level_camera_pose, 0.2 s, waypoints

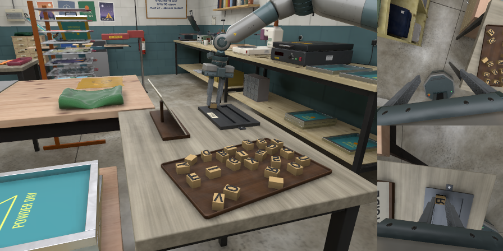R 107 325 1141, -12 99 -3, 96 12 26, 31. L 364 143 316, 0 100 0, -64 0 77, 128. Base. Camera 361, 0 35 94, 100 1 0
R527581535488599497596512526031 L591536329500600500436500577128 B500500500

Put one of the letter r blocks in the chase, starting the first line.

R527582535494600498596507526000
